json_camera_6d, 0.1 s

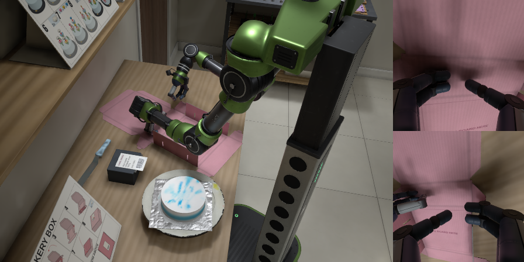R -96 -152 1828, -16 83 53, 54 -37 75, 20, tips 0 -19 129, 12 18 131, -12 18 131. L -185 -12 1795, 6 62 79, 56 -67 48, 23, tips 0 19 129, 12 -21 133, -12 -21 133. Base. Camera 1221, 5 -74 -68
{"right": {"position": [-0.096, -0.152, 1.828], "rotation": [-0.822, -0.413, 0.392, 0.545, -0.373, 0.751], "gripper": 0.020, "thumb": [0.000, -0.019, 0.129], "index": [0.012, 0.018, 0.131], "middle": [-0.012, 0.018, 0.131]}, "left": {"position": [-0.185, -0.012, 1.795], "rotation": [-0.824, -0.416, 0.384, 0.563, -0.669, 0.485], "gripper": 0.023, "thumb": [0.000, 0.019, 0.129], "index": [0.012, -0.021, 0.133], "middle": [-0.012, -0.021, 0.133]}, "base": [0.000, 0.000, 0.000]}

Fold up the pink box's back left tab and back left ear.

{"right": {"position": [-0.130, -0.107, 1.814], "rotation": [-0.823, -0.413, 0.391, 0.545, -0.373, 0.751], "gripper": 0.020, "thumb": [0.000, -0.020, 0.129], "index": [0.012, 0.018, 0.131], "middle": [-0.012, 0.017, 0.131]}, "left": {"position": [-0.205, -0.016, 1.752], "rotation": [-0.824, -0.414, 0.387, 0.563, -0.675, 0.476], "gripper": 0.029, "thumb": [0.000, 0.019, 0.129], "index": [0.012, -0.026, 0.135], "middle": [-0.012, -0.027, 0.136]}, "base": [0.000, 0.000, 0.000]}
